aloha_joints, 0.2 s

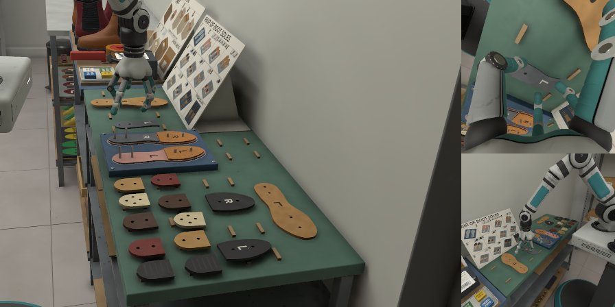R joints -43 33 110 0 37 53, 427 342 56, 0 0 -100, 98 -18 0, 67, tips 0 -42 146, 113 -37 129, 24 34 146, -24 33 146, -113 -37 129. Torso joints 719. Base. Camera 393 -1233 641, 19 89 -42, 98 -18 8
[-0.747, 0.581, 1.920, 0.005, 0.638, 0.926, 0.43, 0.000, -0.042, 0.146, 0.113, -0.037, 0.129, 0.024, 0.034, 0.146, -0.024, 0.033, 0.146, -0.113, -0.037, 0.129, 0.719, 0.000, 0.000, 0.000]

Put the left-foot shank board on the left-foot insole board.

[-0.743, 0.569, 1.932, 0.005, 0.639, 0.600, 0.43, 0.000, -0.042, 0.146, 0.113, -0.037, 0.129, 0.025, 0.034, 0.146, -0.025, 0.033, 0.146, -0.112, -0.036, 0.130, 0.719, 0.000, 0.000, 0.000]
